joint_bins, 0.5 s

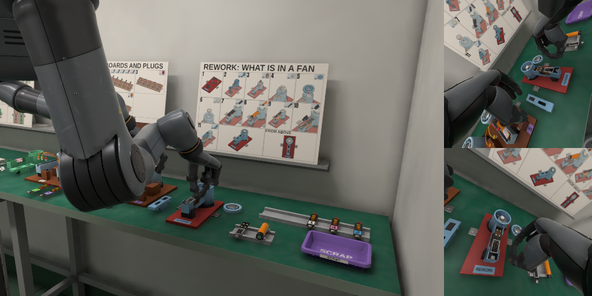R joints 7 19 -61 105 -11 -66 52, 415 39 95, -3 1 -100, 95 31 -3, 9, tips 16 29 123, 25 63 124, 6 45 64, -14 42 56. L joints -34 45 -40 134 -24 -58 61, 311 191 129, 0 0 -100, -100 -5 0, 36, tips 16 -20 124, 26 -73 125, 6 -73 124, -13 -40 66. Torso joints 803. Base. Camera 68 -716 418, 46 86 -23, 88 -47 2

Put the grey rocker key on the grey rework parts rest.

143 166 154 115 210 162 86 0 128 128 128 128 128 128 128 128 128 128 128 128 127 128 128 128 128 129 128 98 128 128 128 128 128 128 128 128 128 128 128 128 128 128 128 128
